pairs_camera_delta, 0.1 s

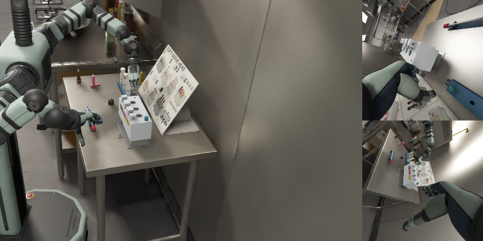R -312 40 1357, 22 69 69, 27 -72 64, 81, tips 13 -10 103, 18 89 104, 3 90 105, -11 90 102. L -226 -150 1934, 8 81 58, -12 -57 81, 27, tips 12 -12 104, 13 -67 105, 6 -37 63, -8 -34 55. Base. Camera 1954, 10 -82 -56

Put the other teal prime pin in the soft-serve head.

R: position x=+0 y=+0 z=+0 thumb thumb_x=+0 thumb_y=+0 thumb_z=+0 index index_x=+0 index_y=+0 index_z=+0 ring ring_x=+0 ring_y=+0 ring_z=+0 | L: position x=-8 y=+24 z=+33 rotation rx=-0.1 ry=+1.2 rz=+0.9 grip=+1 thumb thumb_x=+0 thumb_y=+0 thumb_z=+0 index index_x=+0 index_y=+0 index_z=+0 middle middle_x=+0 middle_y=+0 middle_z=+0 ring ring_x=+0 ring_y=+0 ring_z=+0 | base forward=+0 left=+0 turn_left=+0.0
